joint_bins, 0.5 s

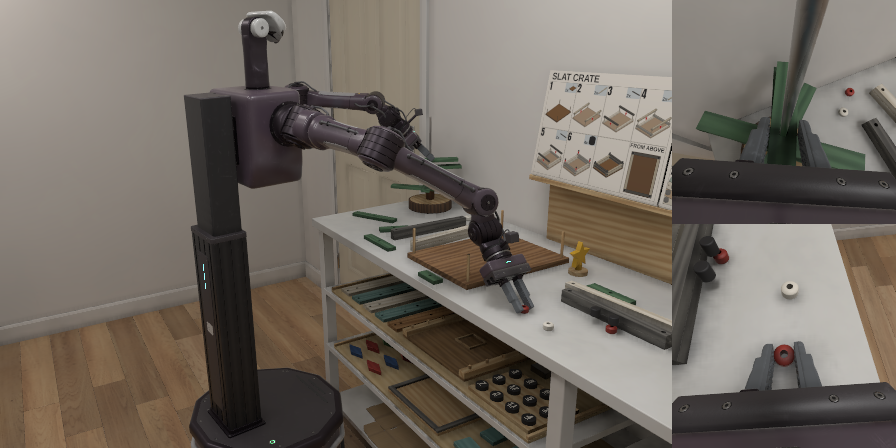R joints 57 86 -91 67 -50 -34 -11, 318 -796 17, -8 -70 -71, -99 11 0, 22. L joints 93 21 -98 68 -41 -4 -78, 733 5 197, 58 -40 -71, -57 -82 0, 31. Torso joints 728. Base. Camera -772 -1691 668, 51 80 -30, 83 -55 -4

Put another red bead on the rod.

128 128 128 129 128 128 128 1 129 133 129 135 126 126 130 103 128 128 128 128
